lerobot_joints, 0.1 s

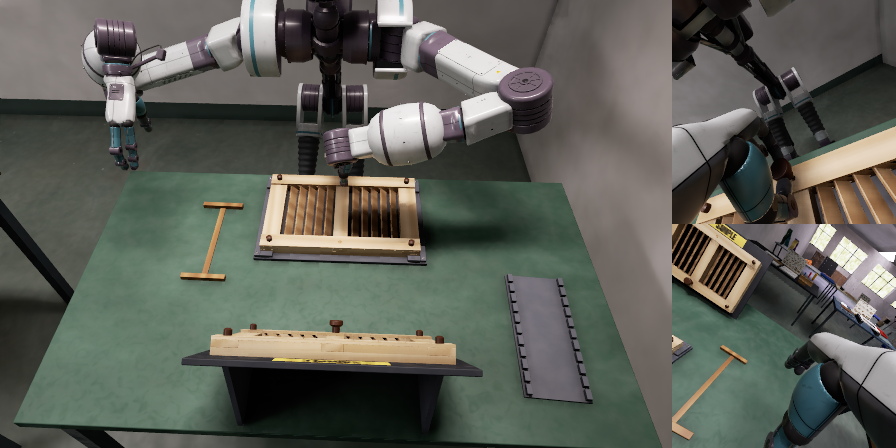R joints 32 69 37 134 77 -101 30, 501 -459 279, 0 0 -100, 100 0 0, 119, tips 21 -14 152, 30 130 154, 6 130 155. L joints 133 37 -112 131 129 -68 -92, 370 51 66, -4 0 -100, 98 18 -4, 13, tips 24 -34 133, 27 -80 135, 9 -56 78. Torso joints 377. Base. Camera 1401 80 1055, -64 -3 -76, -4 100 0
{"right_j1.pos": 32.1, "right_j2.pos": 69.4, "right_j3.pos": 37.0, "right_j4.pos": 133.6, "right_j5.pos": 77.0, "right_j6.pos": -100.5, "right_j7.pos": 29.9, "right_grip.pos": 100, "right_thumb_x.pos": 21.3, "right_thumb_y.pos": -13.5, "right_thumb_z.pos": 151.9, "right_index_x.pos": 29.9, "right_index_y.pos": 129.6, "right_index_z.pos": 153.6, "right_middle_x.pos": 5.8, "right_middle_y.pos": 130.3, "right_middle_z.pos": 154.5, "left_j1.pos": 132.8, "left_j2.pos": 37.1, "left_j3.pos": -112.5, "left_j4.pos": 130.8, "left_j5.pos": 128.6, "left_j6.pos": -68.5, "left_j7.pos": -91.6, "left_grip.pos": 11, "left_thumb_x.pos": 24.2, "left_thumb_y.pos": -33.9, "left_thumb_z.pos": 133.4, "left_index_x.pos": 26.6, "left_index_y.pos": -79.8, "left_index_z.pos": 134.5, "left_middle_x.pos": 8.9, "left_middle_y.pos": -55.7, "left_middle_z.pos": 78.2, "t1.pos": 377.2, "forward.pos": 0.0, "left.pos": 0.0, "turn_left.pos": 0.0}

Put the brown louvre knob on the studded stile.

{"right_j1.pos": 32.1, "right_j2.pos": 69.5, "right_j3.pos": 37.0, "right_j4.pos": 133.6, "right_j5.pos": 77.0, "right_j6.pos": -100.5, "right_j7.pos": 29.9, "right_grip.pos": 100, "right_thumb_x.pos": 21.3, "right_thumb_y.pos": -13.4, "right_thumb_z.pos": 152.0, "right_index_x.pos": 30.0, "right_index_y.pos": 129.5, "right_index_z.pos": 153.6, "right_middle_x.pos": 5.7, "right_middle_y.pos": 130.2, "right_middle_z.pos": 154.5, "left_j1.pos": 132.6, "left_j2.pos": 37.2, "left_j3.pos": -112.6, "left_j4.pos": 130.8, "left_j5.pos": 128.4, "left_j6.pos": -68.6, "left_j7.pos": -91.9, "left_grip.pos": 0, "left_thumb_x.pos": 24.5, "left_thumb_y.pos": -40.5, "left_thumb_z.pos": 130.6, "left_index_x.pos": 27.1, "left_index_y.pos": -71.5, "left_index_z.pos": 131.8, "left_middle_x.pos": 8.9, "left_middle_y.pos": -55.7, "left_middle_z.pos": 78.1, "t1.pos": 377.2, "forward.pos": -0.1, "left.pos": 0.0, "turn_left.pos": 0.0}
